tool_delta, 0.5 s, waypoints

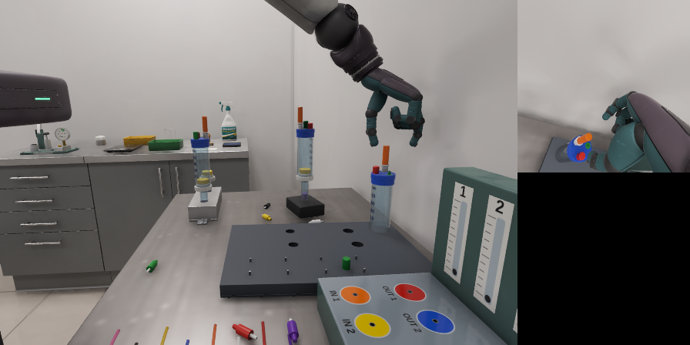R 260 81 582, 1 100 1, 97 -1 -23, 36, tips 15 12 124, 15 82 125, 6 44 74, -10 40 66, -21 39 60. Base. Camera 290, -1 23 97, 100 3 0

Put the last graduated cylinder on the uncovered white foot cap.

R499485525500499458499t500500500i500500500m500500500r500501499l500500500 B500500500
